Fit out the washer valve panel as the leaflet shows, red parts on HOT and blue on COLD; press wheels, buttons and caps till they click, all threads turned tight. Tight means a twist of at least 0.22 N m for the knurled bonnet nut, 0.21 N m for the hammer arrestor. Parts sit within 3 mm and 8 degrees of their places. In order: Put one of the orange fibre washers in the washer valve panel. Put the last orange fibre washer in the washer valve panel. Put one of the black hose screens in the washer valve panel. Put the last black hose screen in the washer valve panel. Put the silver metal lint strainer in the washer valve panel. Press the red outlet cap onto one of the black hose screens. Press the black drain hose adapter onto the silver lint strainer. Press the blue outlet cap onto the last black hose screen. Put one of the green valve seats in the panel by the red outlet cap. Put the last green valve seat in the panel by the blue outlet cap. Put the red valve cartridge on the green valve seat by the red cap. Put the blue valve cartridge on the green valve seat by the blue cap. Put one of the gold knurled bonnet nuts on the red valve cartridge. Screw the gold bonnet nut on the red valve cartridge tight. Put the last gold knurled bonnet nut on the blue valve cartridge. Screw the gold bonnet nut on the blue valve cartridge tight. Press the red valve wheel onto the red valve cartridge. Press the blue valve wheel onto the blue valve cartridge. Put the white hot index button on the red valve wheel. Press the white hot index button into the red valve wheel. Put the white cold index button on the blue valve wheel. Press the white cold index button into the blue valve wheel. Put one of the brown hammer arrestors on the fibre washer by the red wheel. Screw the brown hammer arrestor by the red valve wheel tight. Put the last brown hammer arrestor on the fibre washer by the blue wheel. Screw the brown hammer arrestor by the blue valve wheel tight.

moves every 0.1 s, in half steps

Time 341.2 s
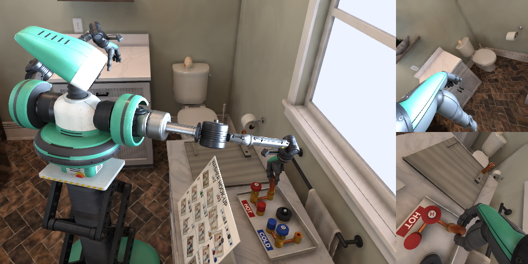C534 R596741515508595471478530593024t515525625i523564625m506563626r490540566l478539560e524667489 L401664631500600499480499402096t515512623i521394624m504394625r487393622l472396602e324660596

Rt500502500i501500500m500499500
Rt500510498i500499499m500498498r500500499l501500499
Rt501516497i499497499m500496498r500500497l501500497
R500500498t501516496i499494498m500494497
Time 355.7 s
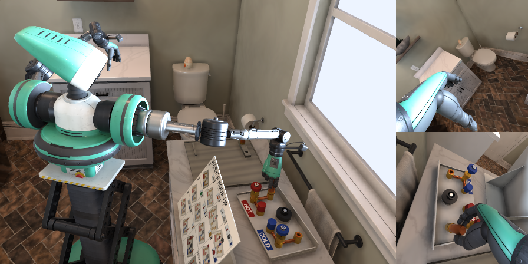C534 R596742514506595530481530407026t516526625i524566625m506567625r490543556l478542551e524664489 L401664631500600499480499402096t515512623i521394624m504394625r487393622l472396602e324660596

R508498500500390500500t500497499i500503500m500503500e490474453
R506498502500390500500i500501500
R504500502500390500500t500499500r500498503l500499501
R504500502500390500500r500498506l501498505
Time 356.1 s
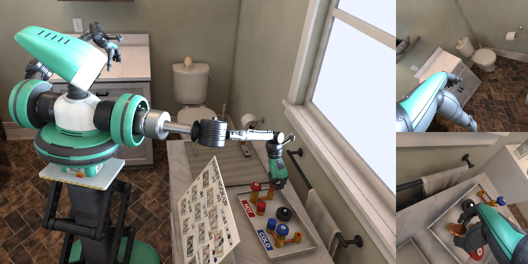C534 R597742514482595524557530423031t516523624i524569625m506570625r490542556l478542551e521659480 L401664631500600499480499402096t515512623i521394624m504394625r487393622l472396602e324660596

R504498504500390500500t499501500r500499505l500498504
R504498506500390500500r500499503l501498506
R502498506500392502500i500501500r500500502
R502498506500394500500r500500502l501500504
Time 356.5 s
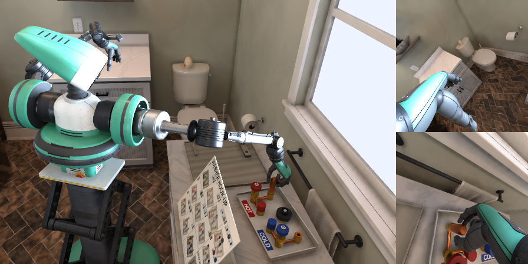C534 R597742514470595502595530490030t515524624i524569625m506570625r490540562l479539557e519657476 L401664631500600499480499402096t515512623i521394624m504394625r487393622l472396602e324660596

R500500506502394500500r500500502l500500502
R498500506500394500500r500500502
R496498506500394500500r500500502l500500501
R494500504500392500500r500500502
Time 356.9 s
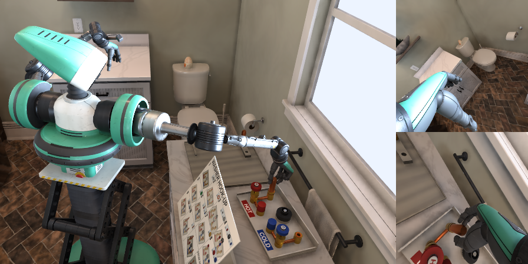C534 R597742515477595480573531561031t515524624i524570625m506570625r490540564l478539559e520660475 L401664631500600499480499402096t515512623i521394624m504394625r487393622l472396602e324660596

R496500502500390500500
R494500504500388500500
R494498504500394500500t500503500i500497500m500497500
R496498502500412500500t500505500i500496500m500495500
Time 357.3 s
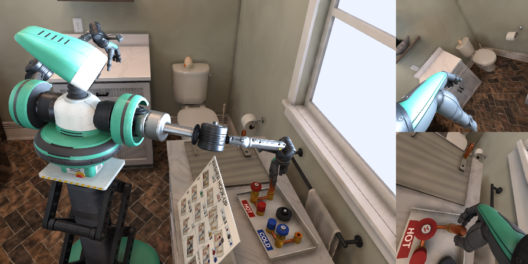C534 R596742515499595469506531595030t515524624i524569625m506569625r490540566l479539560e522665484 L401664631500600499480499402096t515512623i521394624m504394625r487393622l472396602e324660596

R496498500500436500500i500496500
R498500500500466500500t500499500i500495500m500495500
Ri500495500m500495500
R500500500i500495500m500495500
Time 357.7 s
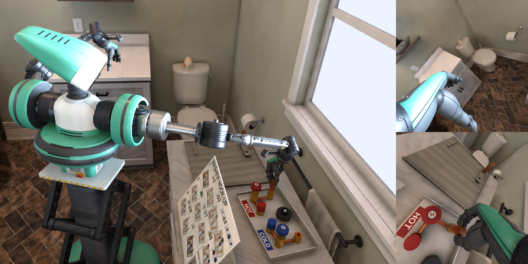C534 R596742515508595471478530593024t515524625i524563625m506563625r490540566l479539560e524667490 L401664631500600499480499402096t515512623i521394624m504394625r487393622l472396602e324660596

R500500498498500500500i500495500m500501500
Rt500506499i500499499m500499499
Rt500512498i499497499m500496498r500500498l500500498
R500500498500506500500t501513497i499497498m500495498r500500497l501500497
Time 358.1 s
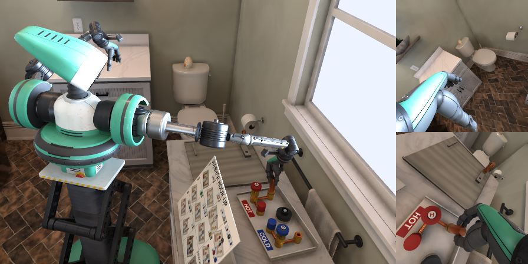C534 R596742515508595470478531592023t515525624i524562625m506563625r490540565l479539559e524667490 L401664631500600499480499402096t515512623i521394624m504394625r487393622l472396602e324660596

R502500498500528500500t500511498i499495499m500495498
R502500498500554500500m499494498r500500497l501501497
R504500498500580500500t501510498m499493498r500500497
R506500496500600500500t503512497i499495498l500500498e485486443
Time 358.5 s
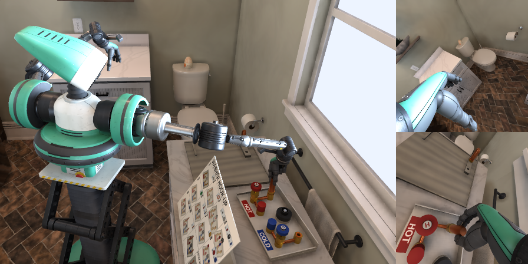C534 R596742515496595470513531594022t514526624i524562625m506563625r490540561l479540556e522665483 L401664631500600499480499402096t515512623i521394624m504394625r487393622l472396602e324660596

R506500494500610498500t503513497i499494498m500492497r500500497l500500498
R504500494500612498500t504514497i499493498m500491497l500500498
R502500492498608500500r500501497l500501498
R500500492498606500500l500501498
